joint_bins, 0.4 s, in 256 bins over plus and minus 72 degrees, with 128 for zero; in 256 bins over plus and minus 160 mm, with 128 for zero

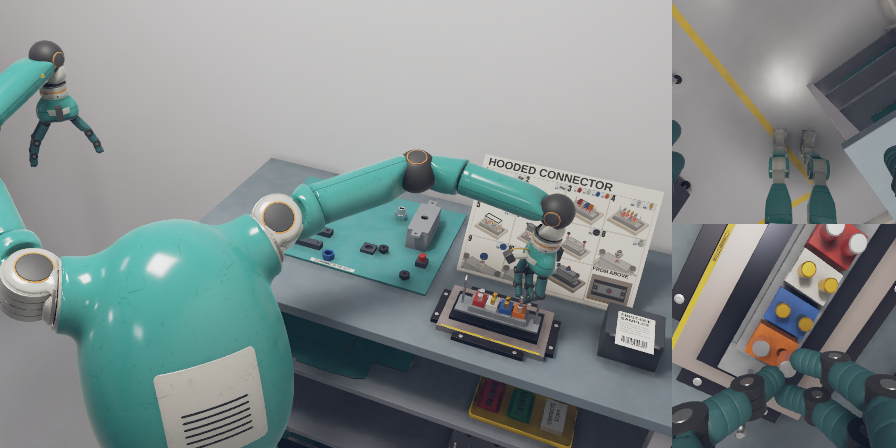R joints 150 113 61 61 76 91 49, -173 -732 96, 10 0 -99, 95 -28 10, 0, tips 0 -8 145, 12 12 146, -12 1 144. L joints 129 45 -74 64 -72 108 -39, 552 98 273, 0 0 -100, 0 -100 0, 126, tips 0 75 145, 12 -74 147, -12 -74 147. Torso joints 435. Base. Camera -999 208 1031, 73 -40 -55, -46 -89 4

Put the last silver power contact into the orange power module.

129 129 129 128 127 126 128 0 128 128 128 128 128 128 128 128 128 128 128 128 128 128 128 128 255 128 128 128 128 128 128 128 128 128 128 128 128 128
